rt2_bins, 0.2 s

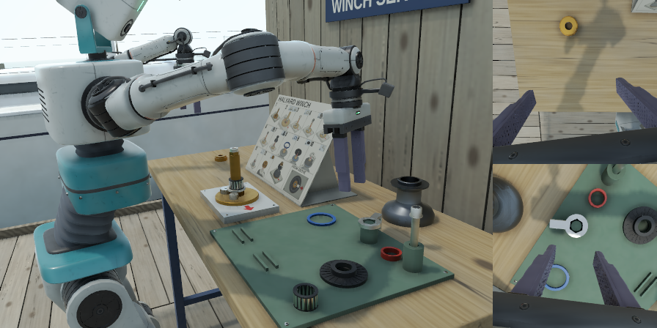R 485 -431 132, 2 -10 -99, -95 -31 1, 60. L 450 379 219, 0 0 -100, 0 -100 0, 128. Base. Camera -129 -1034 429, 48 83 -28, 86 -51 -5

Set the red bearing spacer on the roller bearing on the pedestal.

0 132 93 112 126 126 105 135 128 128 128 128 128 128 0 128 128 128
